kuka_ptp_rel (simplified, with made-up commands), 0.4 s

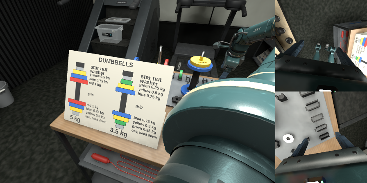R joints 22 116 -75 61 -39 48 -78, 157 -819 110, 13 -24 -96, 24 -93 27, 92. L joints 126 23 -116 63 123 -97 34, 547 179 317, 0 0 -100, 0 -100 0, 110. Torso joints 319. Base. Head -49 39. Camera 86 -65 479, 51 -59 -63, -75 -66 0

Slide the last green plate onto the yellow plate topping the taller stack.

R: PTP_REL {A1 0.52, A2 -0.16, A3 -0.54, A4 -0.36, A5 0.32, A6 0.08, A7 -0.52}
L: PTP_REL {A1 0.42, A2 0.17, A3 0.07, A4 0.75, A5 0.04, A6 0.05, A7 0.52}
SET_base({forward 73.1, left 24.5, turn_left 7.00})
